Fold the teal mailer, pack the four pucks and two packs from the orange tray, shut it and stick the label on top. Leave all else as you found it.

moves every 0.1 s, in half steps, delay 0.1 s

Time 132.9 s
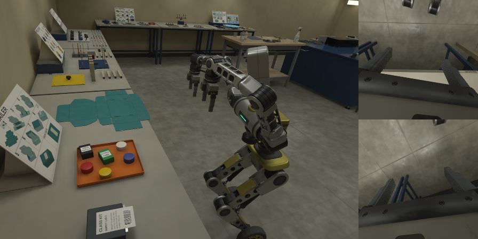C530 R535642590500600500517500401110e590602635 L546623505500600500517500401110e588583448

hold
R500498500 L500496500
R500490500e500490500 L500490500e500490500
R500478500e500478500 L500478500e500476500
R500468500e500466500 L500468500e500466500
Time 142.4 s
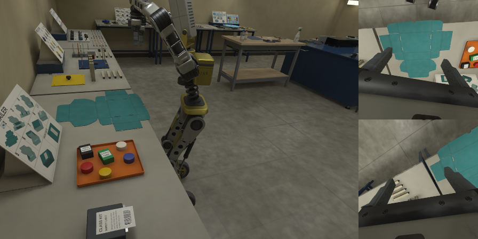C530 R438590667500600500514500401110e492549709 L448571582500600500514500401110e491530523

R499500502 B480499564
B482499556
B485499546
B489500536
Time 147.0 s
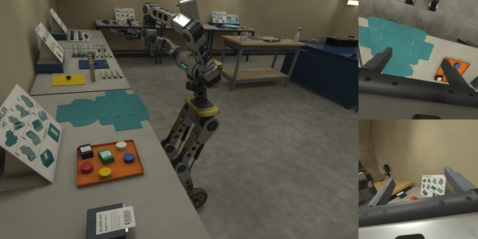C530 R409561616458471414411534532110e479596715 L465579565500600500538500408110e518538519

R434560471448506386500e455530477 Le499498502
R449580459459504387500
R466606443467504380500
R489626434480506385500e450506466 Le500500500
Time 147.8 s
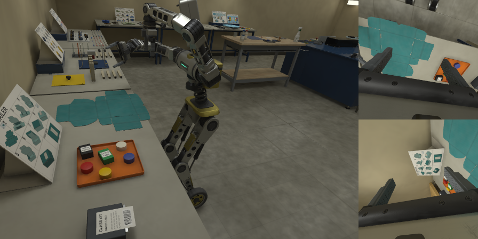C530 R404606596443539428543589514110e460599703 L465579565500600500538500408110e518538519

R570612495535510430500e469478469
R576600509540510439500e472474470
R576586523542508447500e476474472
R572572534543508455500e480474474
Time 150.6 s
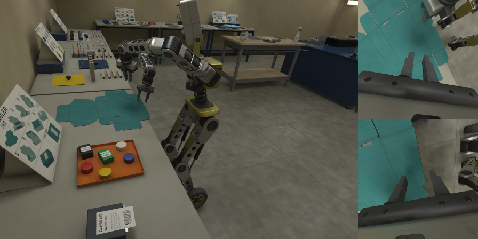C530 R449673605476597490590526536050e440598675 L430629573499595533596509475020e493562521

L427602515519446494500e457572514
L426602514519446494500e460578518
L430600514519446494500e465580520
L444582512518450496500e477568511
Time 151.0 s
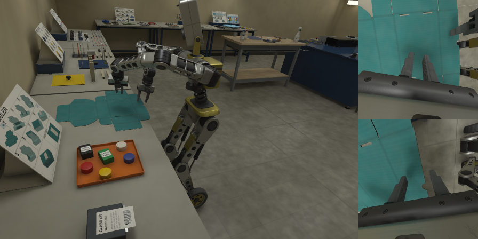C530 R449674605476597490590526536050e440598675 L415651576489590543599504516020e483579525

L460564509515456497500e487558498
L469564509510474498500
L473574509503490499500
R500500500 L482570509
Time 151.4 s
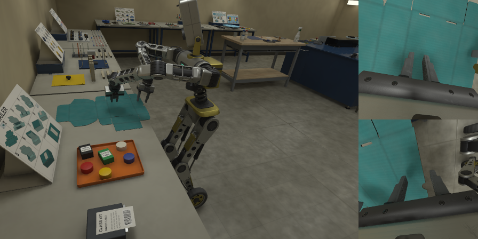C530 R449673605476597490590526536050e440598675 L408667578482587547593499537020e480593528

L491554504e495552511
L497538501
L499528497
L500524496
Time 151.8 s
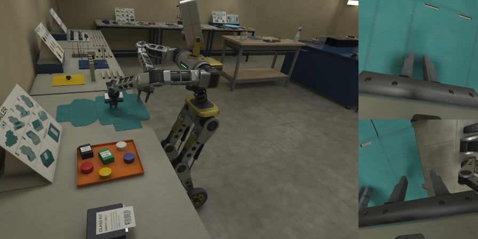C530 R450673605476597490590526536050e440598675 L407675579481586547593500537020e479601529

L500530496
hold
hold
hold
hold
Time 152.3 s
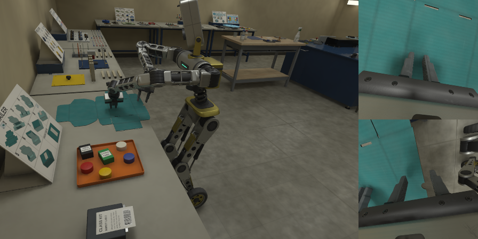C530 R450673605476597490590526536050e440598675 L407675579481586548593500537020e479601529

R494502499
R492502498
hold
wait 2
R489510499500502500500 L504528496
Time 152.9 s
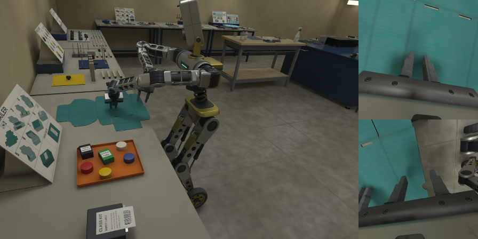C530 R449673605476597490590526536050e440598675 L407675579481586548593500537020e479601529

R482516500 L509526496
R483516498
R485510495
R486506493 L511526496
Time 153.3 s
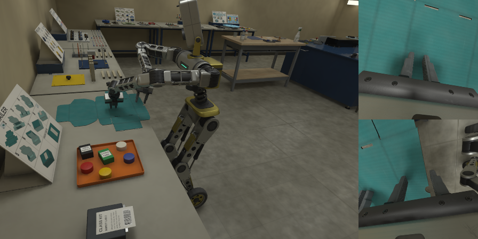C530 R446676605476597491590526535050e440599675 L407675579480586548593501537020e480600528

R485502495
R488500496 L513528497
R487498495 L514528498
R487490495498500504500
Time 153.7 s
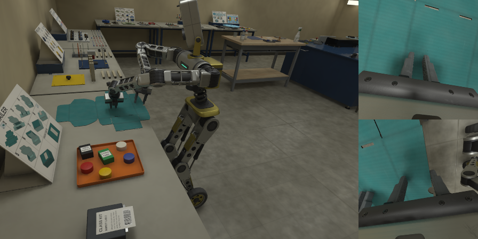C530 R445676604477597491590525535051e440599675 L407674579479585548593502538020e480600527

R487480495498500508500
R485472495496500512500
R483468494495500513500e502480501
R479464494494502517500
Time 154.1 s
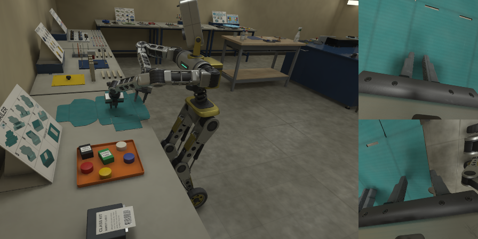C530 R445673604473596490589529535052e440596675 L407674579479585547592502538020e480600527

R475462492492502521500
R473464491494500517500
R470468489495500511500
R464472486
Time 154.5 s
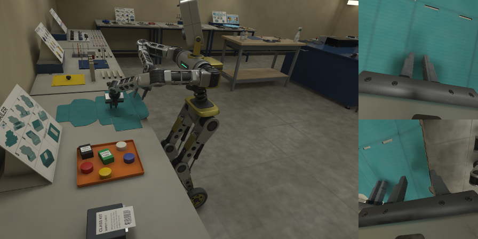C530 R442665603464592486586538534052e441593677 L407674578479585547592502538020e480600527

R459474484
R457480483499500506500 L512528499
R458484485
R458486485
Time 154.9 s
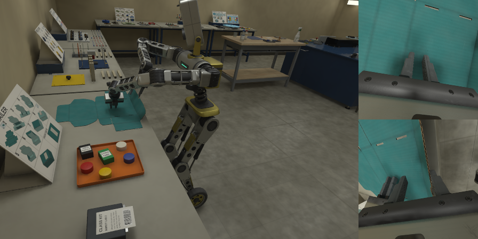C530 R436660600462591485585541534051e441591676 L407674578479585547592502538020e480600528

R458490485
R456494485
R456498485
R458504485
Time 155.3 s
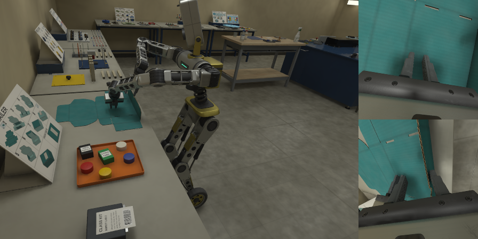C530 R428658597462591485585541534051e441591675 L407675578479585547592501538020e480600528

R458508485498502504500e496496487 L510526498
R460514486e495500484
R464520486499500502500 L508526497
R466526487502500496500
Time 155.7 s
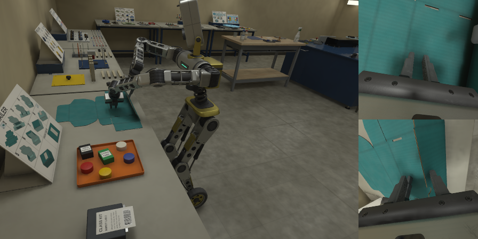C530 R421661594461591485585542533051e440591672 L407675578479586547592501538020e480600528

R468534488505500489500
R471540490505500487500
R473546491505500487500
R473554491505500489500
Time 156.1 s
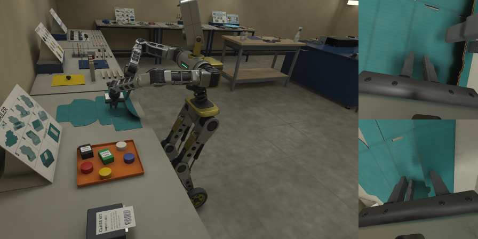C530 R417665593470595488588533535051e438593667 L407674578479586547592502538020e480600528

R475556492504500493500
R479552494501500498500
hold
hold
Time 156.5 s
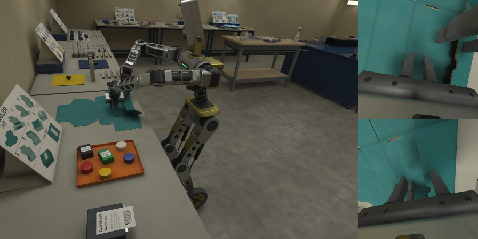C530 R415668592478597491590524536051e437595665 L407674578479586547592502538019e480600528

hold
hold
hold
hold
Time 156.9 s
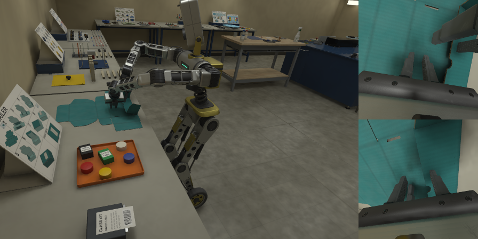C530 R415669592477597491590525536051e437595665 L407674578479586547592502538019e480600528

hold
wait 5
R490522497497502505500
R497500501495502515500
R507474504491500522500
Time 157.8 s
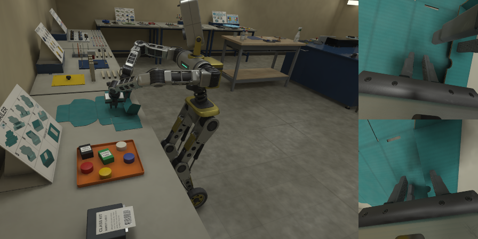C530 R415669592473596490589529535051e438595666 L407675578479586547592501538019e480600528

R518456509490500524500
R528448512492500521500e512474533
R537452515e511474526
R539458520497504501500e513476527
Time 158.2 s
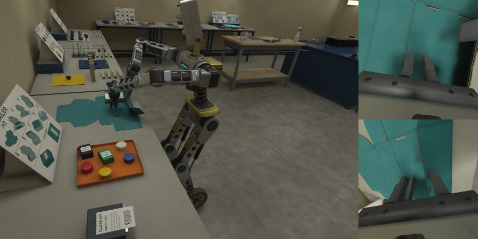C530 R421658595461591485584542534051e440590673 L407675578480586547593501538019e480600528

R528462541499522484500
R518464563501542467500
R517468569498554461500
R520476566496562464460
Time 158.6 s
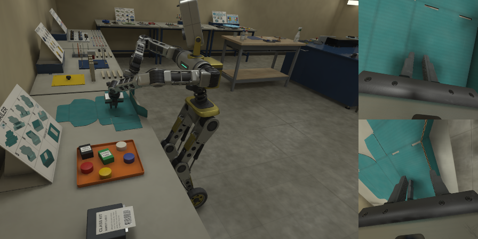C530 R427650606476597492596525509050e445587682 L407675578480586547593501538019e480600528

R520490553497568474460
R519502537497574483460e511500519
R520506531497576487500e510500516
R522508531497574487500e512504517
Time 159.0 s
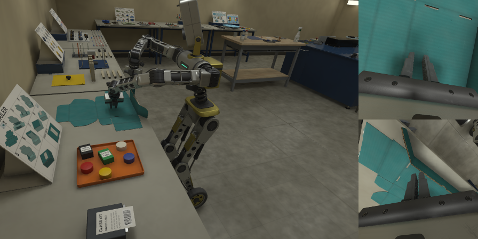C530 R432649616488599498589510456000e448587688 L407675578480586547593501538019e480600528

R522510531497574487500e513504518
R521512529497574487500
R519518525497574487500
R514530521498568490500
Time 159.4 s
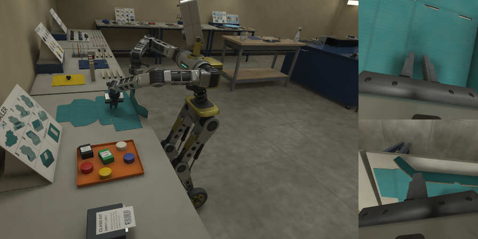C530 R437651622497600500553502415000e451589693 L407675578480586547593501538019e480600528

R508564515499542493500
R503596508
R498596504e491526491
R494574504
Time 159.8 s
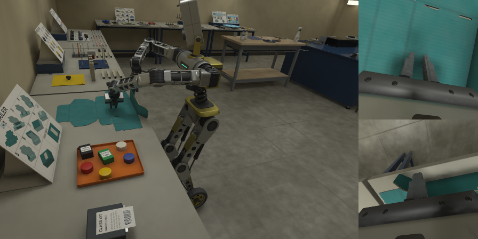C530 R438668625500600500536500407000e451595693 L407675578480586547593501538019e480600528

R481540520
R467514539
R451502540
R438500529
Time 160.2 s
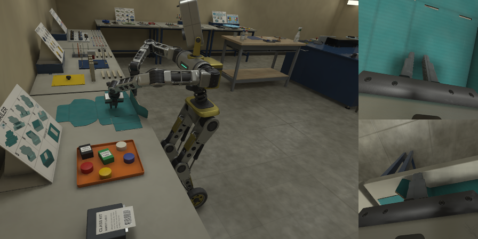C530 R432673631500600500536500407000e453597696 L407675578480586547593501538019e480600528

R436500512
R443502498
R465502494
hold
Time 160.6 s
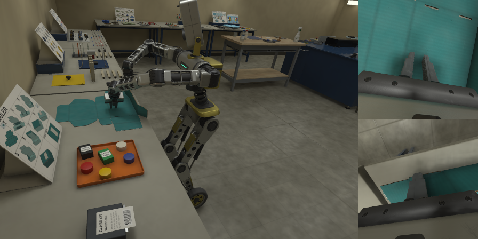C530 R421673632500600500537500407000e451597694 L407675578480586547593501538019e480600528

hold
hold
hold
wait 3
R486502493
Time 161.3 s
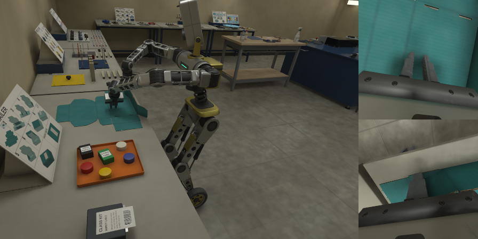C530 R421673632500600500537500407000e451597694 L407675578480586547593501538019e480600528

R472502484e484490478
R470502476e478492469
R470502471500498500500
R473502464
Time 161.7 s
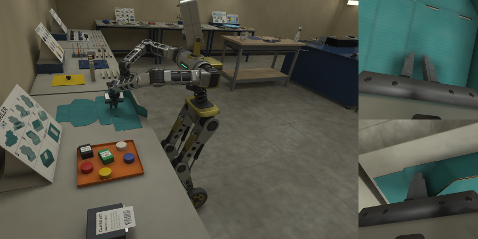C530 R415673628500600500537500407000e447596688 L407675578480586547593501538019e480600528

R477502457
R486502448
R497502445
R507502447
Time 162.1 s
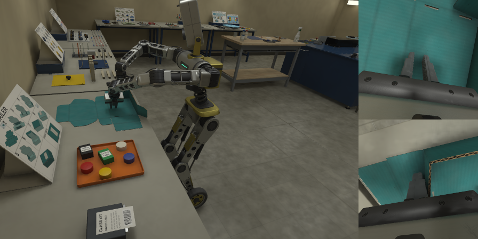C530 R412673617500600500537500407000e442596679 L407675578480586547593501538019e480600528

R515502454
R522500462
R528502467
R531502473e495490484
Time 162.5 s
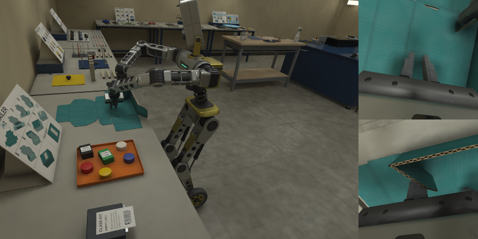C530 R417673608500600500537500407000e440597673 L407675578480586547593501538019e480600528

R531502482e496494489
R518502491e499498497
hold
hold
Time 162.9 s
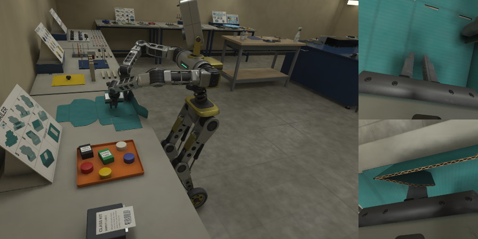C530 R422673606500600500537500407000e439596672 L407675578480586547593501538019e480600528

hold
hold
R472502515
R449502535 L505526498
R452502554
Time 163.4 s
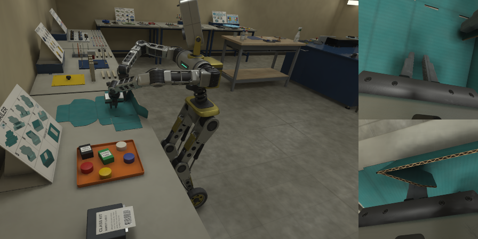C530 R416673610500600500537500407000e440596674 L407675578480586547593501538019e480600528

R460500565
R445496560
R426494543500500500540
R411500520496500498500
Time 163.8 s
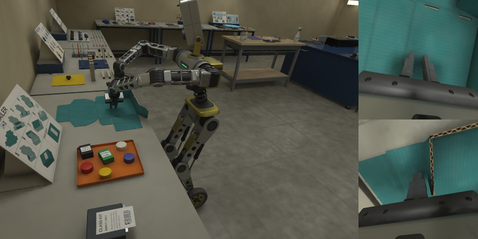C530 R405672622500600500537500407010e442597680 L407675578480586547593501538019e480600528

R405506501493500496500e481510454
R405508488493500496500e475510438
R411508482492500498500
R426508483492500498500
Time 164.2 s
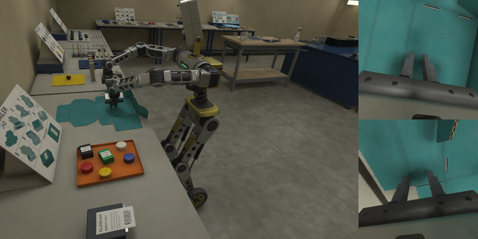C530 R385673620503600494537493407040e438600667 L407675578480586547593501538019e480600528

R442510486
R471516483498500499500
R495520479
R503514481 L504526500
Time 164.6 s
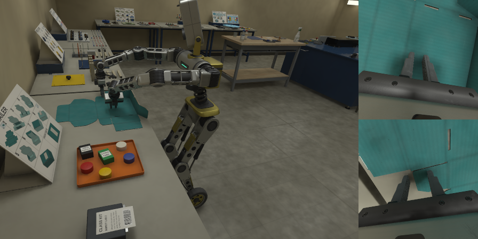C530 R378676617504600491537491408040e436604658 L407675578480586547593501538019e480600528

R504508484
R504508484 L505528503
R504506488498500499500 L504528504
R503500490
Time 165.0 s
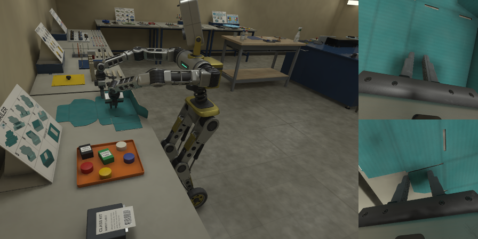C530 R379676616503600492537492407041e436604657 L407675578480586547593501538019e480600529

R503492490
R504480488493500496500
R505472487488500494500
R505468482479498492500
